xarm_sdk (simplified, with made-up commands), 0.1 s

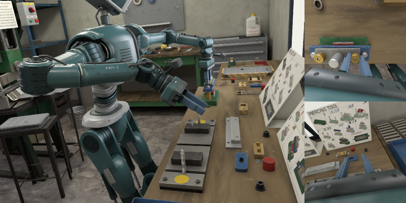R 469 -333 224, 81 1 -59, 1 -100 -1, 38. L 414 349 126, 1 0 -100, -23 -97 0, 26. Base. Camera 579 -1086 502, -32 90 -31, 95 29 -12
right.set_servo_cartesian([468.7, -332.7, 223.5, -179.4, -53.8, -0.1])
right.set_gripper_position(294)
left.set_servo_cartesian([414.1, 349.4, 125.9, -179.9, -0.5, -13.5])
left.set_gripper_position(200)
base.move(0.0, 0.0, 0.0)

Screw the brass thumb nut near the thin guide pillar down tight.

right.set_servo_cartesian([468.9, -332.6, 223.5, -179.4, -53.8, -0.1])
left.set_servo_cartesian([414.2, 349.1, 124.9, -180.0, -0.5, -13.9])
left.set_gripper_position(277)
base.move(0.1, -0.1, 0.0)
